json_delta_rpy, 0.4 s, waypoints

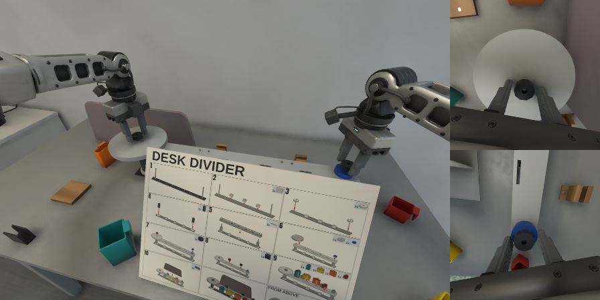R 567 -199 911, 1 0 -100, 94 34 0, 44. L 552 420 912, 0 0 -100, 95 -30 0, 44. Base. Head 14 38. Camera 124 21 1251, 76 19 -62, 25 -97 0

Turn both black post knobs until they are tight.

{"right": {"position": {"x": -0.2, "y": -0.2, "z": 0.0}, "rotation": {"roll": 0.0, "pitch": 0.0, "yaw": 50.1}}, "left": {"position": {"x": -0.5, "y": 0.3, "z": 0.6}, "rotation": {"roll": 0.0, "pitch": 0.0, "yaw": 50.1}}}
